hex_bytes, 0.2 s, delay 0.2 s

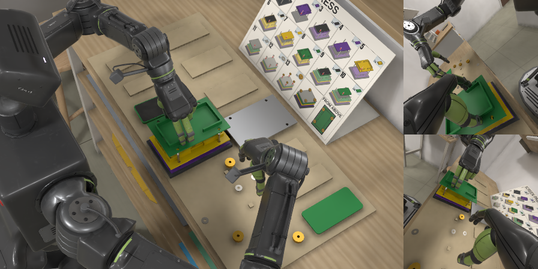R 113 1064 650, -1 100 0, -28 -1 96, 80, tips 15 -1 124, 24 94 126, 6 95 125, -10 40 66, -21 39 60. L -68 1077 794, 7 100 3, -52 0 85, 71, tips 14 -6 126, 23 -92 127, 6 -92 125, -10 -43 56, -22 -41 51. Base. Camera 1191, 0 81 58, 100 0 0

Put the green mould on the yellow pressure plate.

8008008008008008002988008008008008008008008008008008008008008008007F680880E800800800691800800800800800800800800800800800800800800800800800800
